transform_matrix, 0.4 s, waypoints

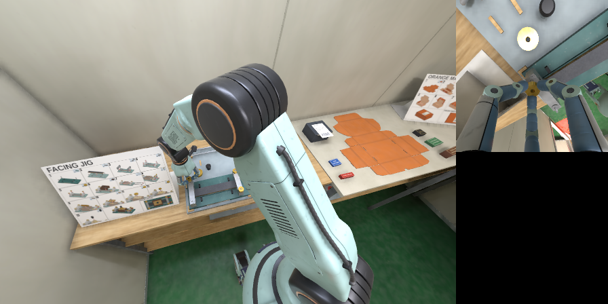R 411 288 109, 1 0 -100, -92 -39 -1, 19, tips 0 -16 146, 16 9 146, -16 9 146. Base. Camera 44 192 734, 59 -15 -79, -24 -97 0
matrix: 0.386 -0.922 0.005 0.411 -0.922 -0.386 0.001 0.288 0.001 -0.005 -1.000 0.109; gripper: 0.019; thumb: 0.000 -0.016 0.146; index: 0.016 0.009 0.146; middle: -0.016 0.009 0.146
base: 0.000 0.000 0.000

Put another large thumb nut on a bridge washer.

matrix: 0.385 -0.923 0.005 0.412 -0.923 -0.385 0.001 0.288 0.001 -0.005 -1.000 0.103; gripper: 0.004; thumb: 0.000 -0.009 0.143; index: 0.007 0.004 0.141; middle: -0.006 0.003 0.141
